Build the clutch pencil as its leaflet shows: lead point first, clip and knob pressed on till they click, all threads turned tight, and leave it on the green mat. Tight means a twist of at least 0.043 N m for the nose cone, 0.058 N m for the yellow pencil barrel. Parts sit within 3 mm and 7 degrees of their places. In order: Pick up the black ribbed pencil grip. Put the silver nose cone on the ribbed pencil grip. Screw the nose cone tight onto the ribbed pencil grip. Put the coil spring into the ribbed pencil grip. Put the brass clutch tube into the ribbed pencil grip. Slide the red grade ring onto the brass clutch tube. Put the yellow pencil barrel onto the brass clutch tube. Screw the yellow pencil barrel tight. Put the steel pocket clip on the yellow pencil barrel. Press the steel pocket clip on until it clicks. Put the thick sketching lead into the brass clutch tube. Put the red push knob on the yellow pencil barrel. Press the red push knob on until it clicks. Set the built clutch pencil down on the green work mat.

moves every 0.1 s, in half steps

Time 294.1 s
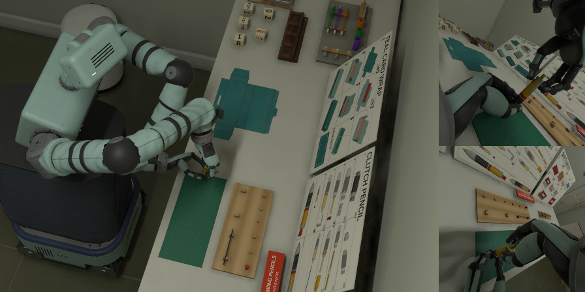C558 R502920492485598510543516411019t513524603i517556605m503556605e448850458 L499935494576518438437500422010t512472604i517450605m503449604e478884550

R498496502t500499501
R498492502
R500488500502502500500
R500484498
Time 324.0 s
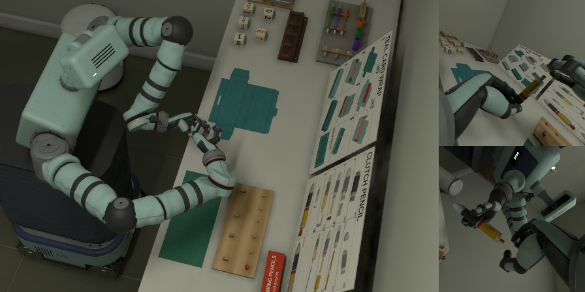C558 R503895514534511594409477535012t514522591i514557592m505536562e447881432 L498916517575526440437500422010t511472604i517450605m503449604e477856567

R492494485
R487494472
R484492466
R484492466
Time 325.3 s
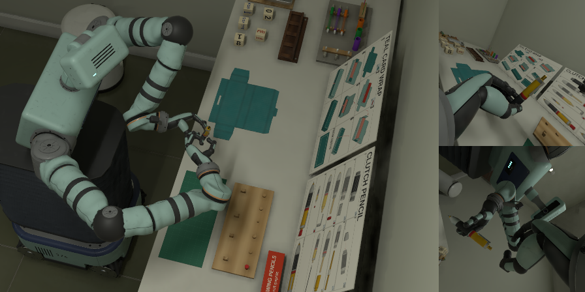C558 R499894503534511594409477535012t514522591i514557592m505536562e441881426 L498916517575526440437500422010t512472604i518450605m503449604e477856567

Rt500483513i500520513m499508527
Rt500475512i501526510m498532539
Rt500473506i503522505m499550533
Rt499482500i504511500m500539517
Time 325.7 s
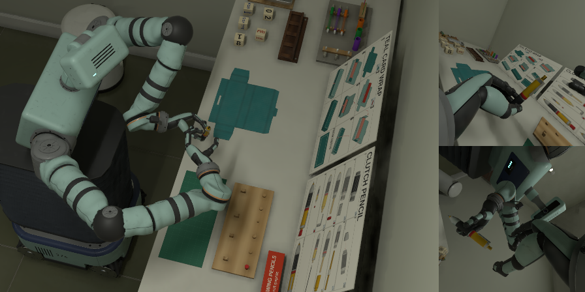C558 R499894503534511594409477535062t514498605i515583605m503562602e441881426 L498916517575526440437500422010t512472604i518450605m503449604e477856567

Ri503506500m500524503
Rm500512499
Rt499499500
Rt499499500
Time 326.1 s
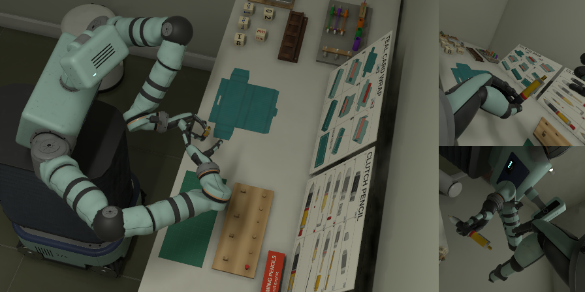C558 R499894503534511594409477535081t513490603i518588604m504588605e441881426 L498916517575526440437500422010t512472604i518450605m503449604e477856567

hold
hold
R500498496495498493500t500510501i500494500m500494500
R503500488488496482500t500512501i500489500m500488500
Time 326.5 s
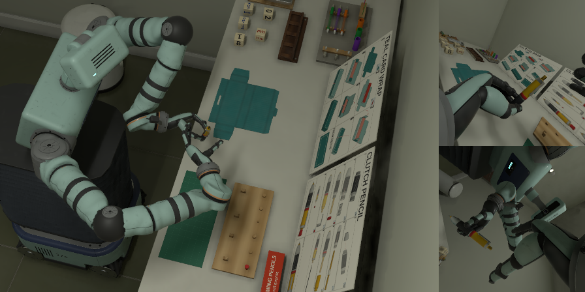C558 R500894502533511594409479535081t513491604i518587605m504589605e441880426 L498916517575526440437500422010t512472604i518450605m503449604e477856567

R509504477476494467500t500512501i500488500m500488500e509482513
R514508465465490454500t500512500i500488500m500488500e506476515
R515508457458488445500t500512500i500487500m500488500e506472515
R518512452453486440500t500512500i500487500m500488500e500466514
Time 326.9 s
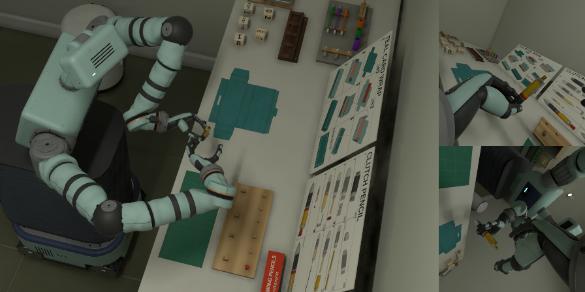C558 R503896494532522592406517529053t513507605i518571605m504573605e441875428 L498917517575526440437500422010t512472604i518450605m503449604e477856566

R518510450451484438500t500512500i500488500m500488500
R518510450449484438500t500511500i500495500m500488500
R520512446449478442500t500505500i500495500m500495500
R521512444448470448500t500503500m500495500
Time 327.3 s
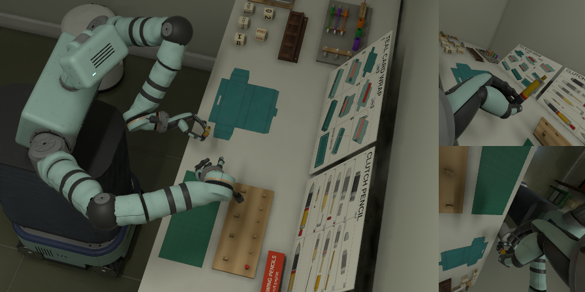C558 R507900482534539586423564501029t513519605i518560605m504560605e438868429 L498916517575526440437501422010t512472604i518450605m503449604e477856566

R523514444445464453500i500499500m500499500
R525514443441462457500t500503499i500498499m500498499
R525514443440460459500t500501500i500499500m500499500
R523512442444456461500t500504499i500497500m500499500
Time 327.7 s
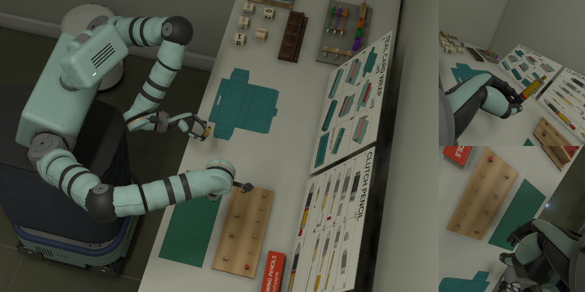C558 R513905468528562574455576453024t513521604i518557605m504558605e438862432 L498916517575526440437500422010t512472604i518450605m503449604e477856566

R523514440446452463500t500500501i500500501e499482510
R523516440447448468500t500503500i500499500m500499500 Lt505477491i498515494
R525514443449442472500t500499500i500501500m500500501
R525514443450440476500t500499500m500501500
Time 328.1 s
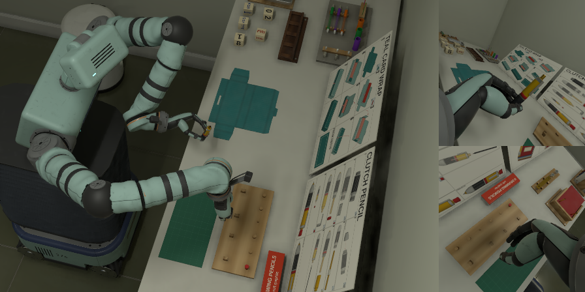C558 R519909454519581556499557418022t513523604i518557605m504557605e436859433 L498916517575526440437500422010t513472604i517450606m503450604e477856567

R523516442450438478500
R523516442454436480500
R525516443457434487500 Lt502478491i501516493m501506498
R525518443459430491500
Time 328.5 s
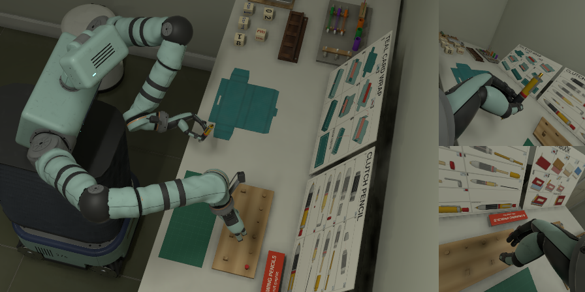C558 R524913440510594533547525415024t513521605i518557605m504558605e435861430 L498916517575526440437501422010t514472604i517450606m503450604e477856567

R525520443460428495500m500499500
R525520443464430500500
R520528448468436500500
R517538460472446499500
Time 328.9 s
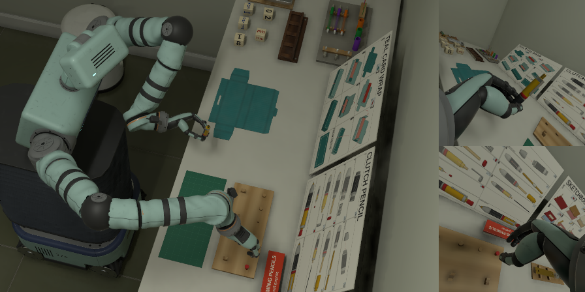C558 R530919427500600509584505447024t513521605i518557605m504557605e435867427 L498916517575526440437500422010t513472604i519450605m504449605e477856567

R509546477482468498500
R501546492492488499500
R498534500
R498520502
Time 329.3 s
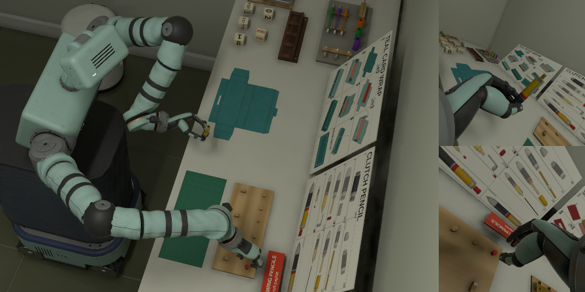C558 R531929423499600500591501460024t513521605i518557605m504557605e436872425 L498916517575526440437500422010t513472604i519450605m504449605e477856567

R498508504
hold
R498498502500498500500
R498496502
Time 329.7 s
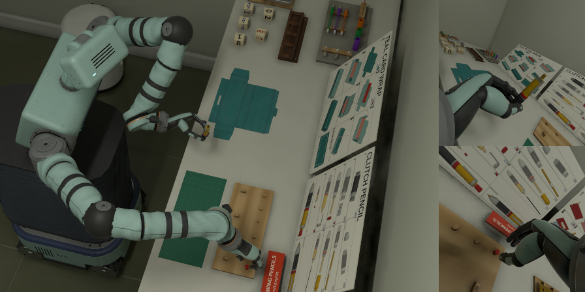C558 R531931423499600500592501460024t513521605i518557605m504557605e436873425 L498916517575526440437500422010t513472604i519450605m504449605e477856567

hold
hold
hold
R498502504
R500510504
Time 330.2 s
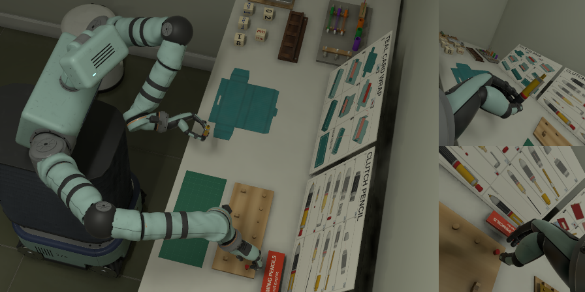C558 R531931423499600500592501460024t513521605i518557605m504557605e436873425 L498916517575526440437500422010t513472604i519450605m504449605e477856567

R502520504500502498500
R502528504
R500530504
R498524504
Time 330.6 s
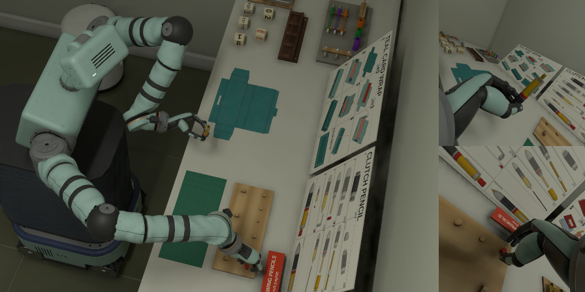C558 R532938423500600500591500459024t513521605i518557605m504557605e438876425 L498916517575526440437500422010t513472604i519450605m504449605e477856567

R498516504
R498510504
R498504502
hold
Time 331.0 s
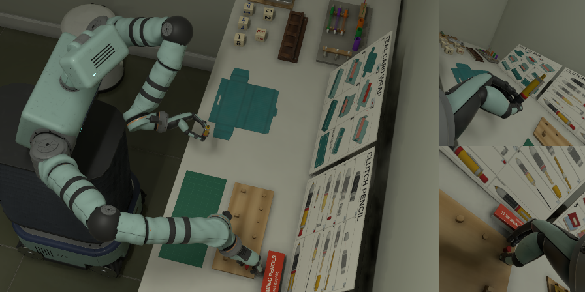C558 R532941423500600500591500459024t513521605i518557605m504557605e438877425 L498916517575526440437500422010t513472604i519450605m504449605e477856567

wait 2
Rt500505500i500495500m500495500
Lm500508496
Rt500505500m500495500
Rt500505500i500495500m500495500
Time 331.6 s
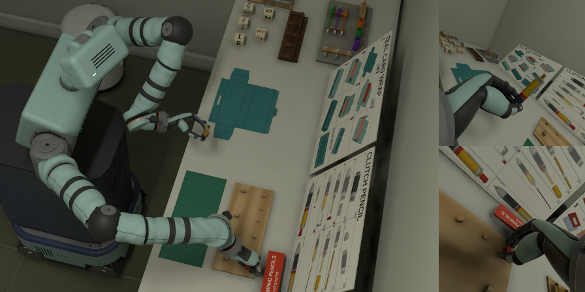C558 R532941423500600500591500459015t513525605i518553605m504553605e438877425 L498916517575526440437500422010t513472604i519450605m504450605e477856567

Rt500505500i500495500m500495500
Rt500505500i500495500m500495500
Rt500500499i500495500m500495500
Rt500499500i500495500m500495500
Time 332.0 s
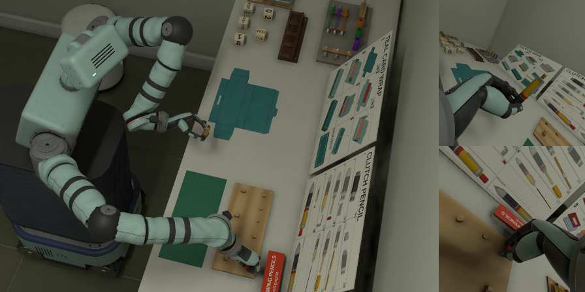C558 R532941423500600500591500459007t513529605i518548605m504548605e438877425 L498916517575526440437500422010t513472604i519451605m504450605e477856567

Ri500494500m500499500
R498496504t500504499i500498499
Rt500509498i500498498m500500499
Rt500508498i500499498
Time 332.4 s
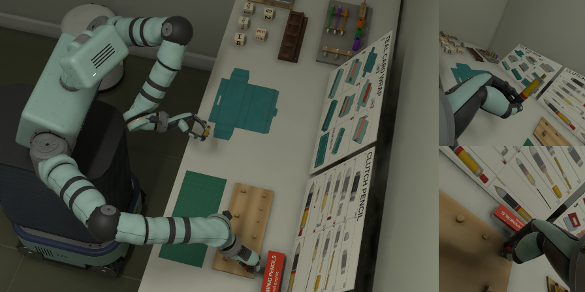C558 R532941423500600500591500459005t513528605i518545606m503546605e438877425 L498916517575526440437500422010t513472604i519451605m504450605e477856567

Rt501508498i500498498m500497499
Rt501506499i500497499m500496499
hold
hold
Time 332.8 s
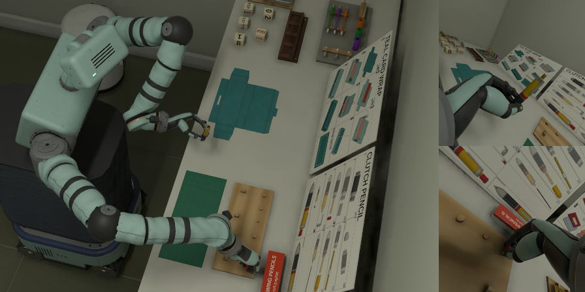C558 R532941423500600500591500459003t513530605i518545605m503546606e438877425 L498916517575526440437500422010t513472604i519451605m504450605e477856567

Rt500505499
R498492502
R498488502t499505498i499498499
R498478504e505488509
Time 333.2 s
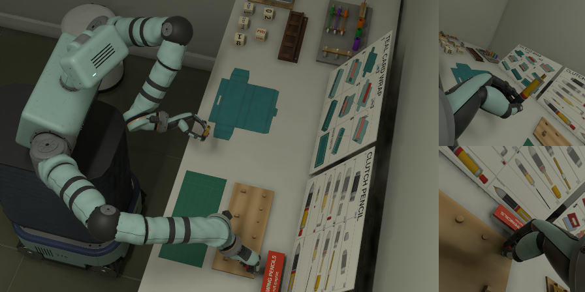C558 R532940423500600500591500460003t513529605i518545605m503546606e438877425 L498916517575526440437500422010t513472604i519451605m504450605e477856567

R498468504e505486509
R494462517498504500500
R487458539498510500500
R481454562500514500500
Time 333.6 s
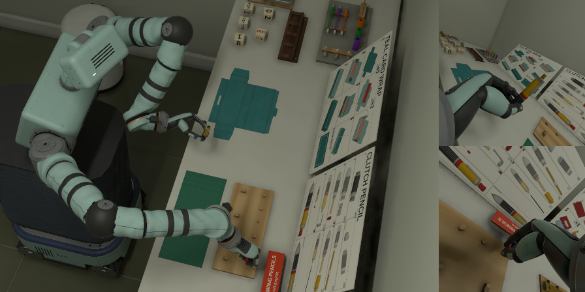C558 R531934425500600500590499457004t513529604i518545605m503546606e437872426 L498916517575526440437501422010t513472604i519451605m504450605e477856566

R474450584500518502500
R470444597500522502500t500506499i500497499
R469440605500524502500
R469440607500524502500t500507498
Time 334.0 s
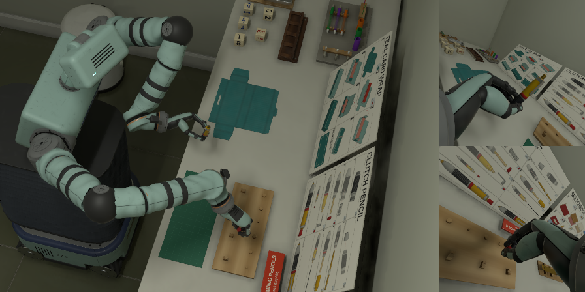C558 R525922446500600499582500443003t513530605i518545605m503546606e437861432 L498916517575526440437500422010t513473604i519451605m504450605e477856566

R467440607502526502500m501496498
R467440607502526502500
R469440609500526500500
R469440609500526502500
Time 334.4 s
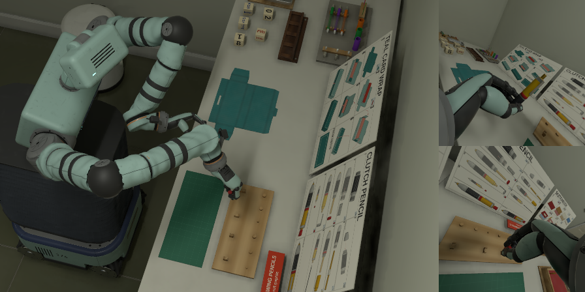C558 R518909469501600500569500428003t513530605i518545605m504546606e440850444 L498916517575526440437501422010t513473604i519451605m504450605e477856566

R467438609501526506500
R469440607507526511500
R471440605516526520500
R472446597519522526500
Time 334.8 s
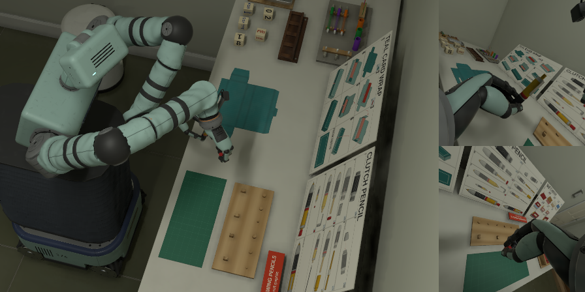C558 R512898490495600504555506417003t513530605i518545605m504546606e443842463 L498916517575526440437500422010t513473604i519451605m504450605e477856566

R473454589517518526500
R475472576512512518500
R477494560507506507500
R481508540t499505498
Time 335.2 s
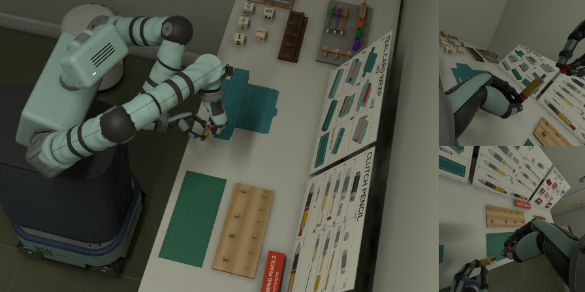C558 R506891510481597516542523413003t513530605i518545605m504546606e445841475 L498916518575526440437500422010t513473604i519451605m504450605e477856566

R488512519t499505499m500497499
R493510505
Ri500498500
Rm500496498
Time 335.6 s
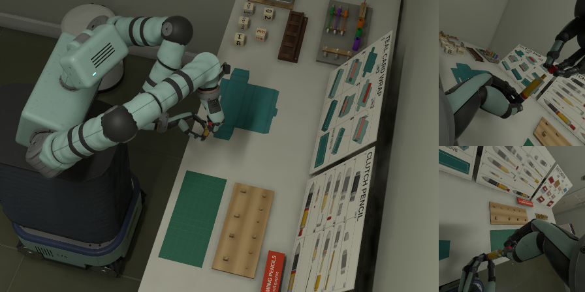C558 R504893512480597517542524413004t513529605i518545605m504546606e446842476 L498916517575526440437500422010t513473604i519451605m504450605e477856567

hold
hold
hold
hold
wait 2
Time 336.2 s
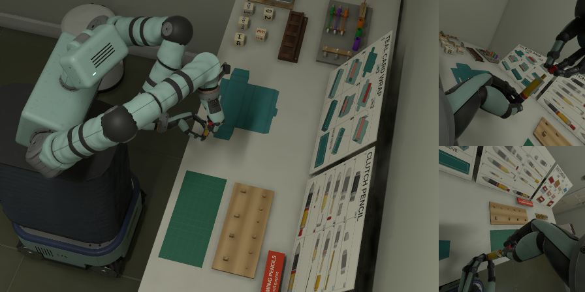C558 R504893512480597517542524413004t513529605i518545606m504546606e446842476 L498916518575526440437500422010t513473604i519451605m504450605e477856567

hold
hold
R498498500
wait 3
R496498502496500500500 Lt504478491i497516493
R496502504494500499500
R495502505494500499500
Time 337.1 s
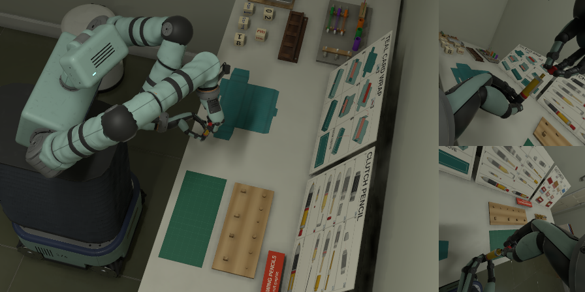C558 R504894512481597515542522412004t513529605i518545606m504546606e446842477 L498916517575526440437500422010t514473604i518450605m504450605e477856566

R495502505494500499500 Li500515494
hold
hold
Lt501477491m500505498
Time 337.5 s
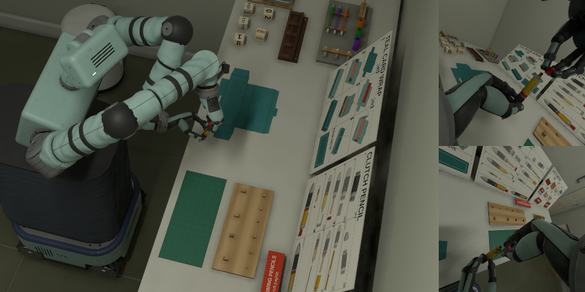C558 R504895513481597512542519412004t513529605i518545606m504546606e446841478 L498916518575526440437500422009t515473604i518450605m504451604e477856566

R496498500
hold
hold
hold
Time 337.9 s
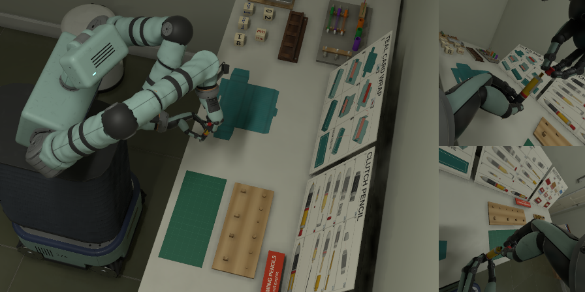C558 R504895513481597512542519412004t513529605i518545606m504546606e446841478 L498916518575526440437500422010t515473604i518450605m504451604e477856566

Lt500480493i499514495
Lt500482493i499512495m500504498
Lt499484494i499511496
Lm500504498
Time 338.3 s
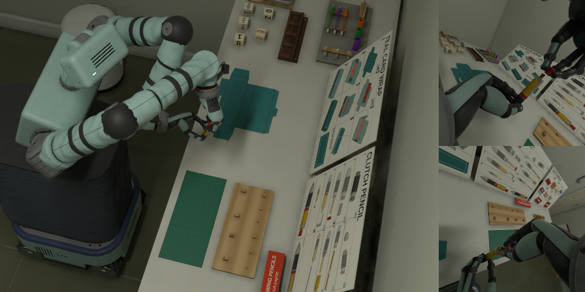C558 R504895513481597512542519412004t513529605i518545606m504546606e446841478 L498916518575526440437500422010t513473604i517450605m504450605e477856567

Lt501486495i500510496
Li500509497
hold
Lt502487496m500504499
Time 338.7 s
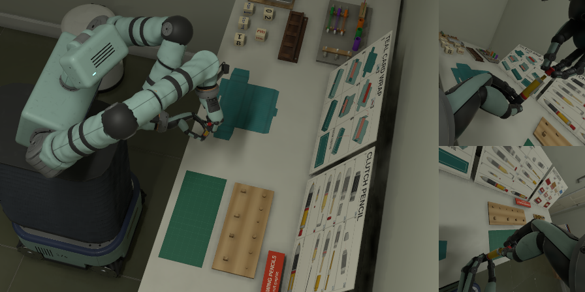C558 R504895513481597512542519412004t513529605i518545606m504546606e446841478 L498916518575526440437500422011t512473604i518450605m504450605e477856566

hold
hold
Lt501487496m500504498
L496496500
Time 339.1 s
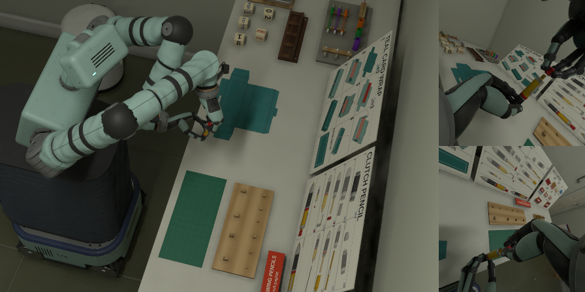C558 R504895513481597512542519412004t513529605i518545606m504546606e446841478 L498916518575526440437500422011t512473604i518450605m504449605e477856566

hold
hold
hold
R500498500
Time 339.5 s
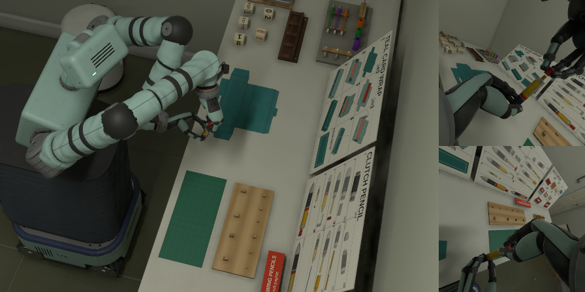C558 R504895513481597512542519412004t513529605i518545606m504546606e446841478 L498916517575526440437500422011t512473604i518450605m504449605e477856566

hold
R500500502
hold
hold
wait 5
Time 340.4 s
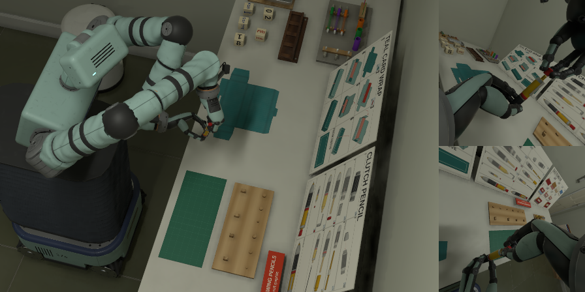C558 R504895513481597512542519412004t513529605i518545606m504546606e446842478 L498916517575526440437500422011t512473604i518450605m504449605e477856566

hold
R496498498
hold
hold
R498500500
